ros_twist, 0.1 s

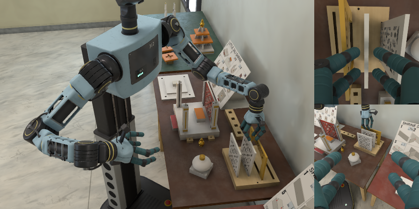R 335 -308 465, 31 85 -43, 94 -34 0, 70, tips 19 -43 131, 19 43 131, -19 43 131, -19 -43 131. L 539 216 194, 8 -16 -98, -77 -63 4, 18, tips 19 17 131, 19 -17 131, -19 -17 131, -19 17 131. Base. Camera 782 -868 1198, -46 64 -62, 83 56 -3

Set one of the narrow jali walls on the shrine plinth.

right_twist: {linear: {x: 0.000, y: 0.000, z: 0.000}, angular: {x: 0.00, y: 0.00, z: 0.00}}
right_gripper: {position: 0.070}
right_thumb: {thumb_x: 0.000, thumb_y: 0.000, thumb_z: 0.000}
right_index: {index_x: 0.000, index_y: 0.000, index_z: 0.000}
right_middle: {middle_x: 0.000, middle_y: 0.000, middle_z: 0.000}
right_ring: {ring_x: 0.000, ring_y: 0.000, ring_z: 0.000}
left_twist: {linear: {x: 0.001, y: -0.004, z: -0.081}, angular: {x: 0.00, y: 0.00, z: 0.00}}
left_gripper: {position: 0.018}
left_thumb: {thumb_x: 0.000, thumb_y: 0.000, thumb_z: 0.000}
left_index: {index_x: 0.000, index_y: 0.000, index_z: 0.000}
left_middle: {middle_x: 0.000, middle_y: 0.000, middle_z: 0.000}
left_ring: {ring_x: 0.000, ring_y: 0.000, ring_z: 0.000}
cmd_vel: {linear: {x: 0.000, y: 0.000}, angular: {z: 0.00}}
